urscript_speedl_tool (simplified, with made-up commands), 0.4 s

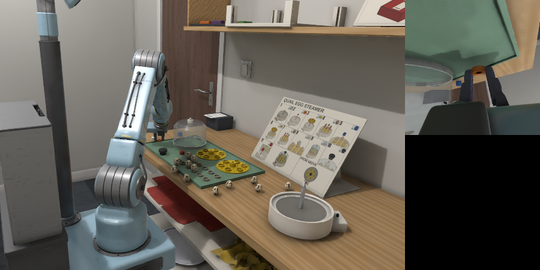R -173 471 1446, -5 87 48, -100 -1 -8, 22. Base. Camera 514, 1 30 96, 100 -4 0

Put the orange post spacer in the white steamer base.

speedl(in_tool([0.125, -0.114, -0.137, -0.05, -0.01, -0.10]), a=5)
rq_move(195)
set_base([0.000, 0.000, 0.000])
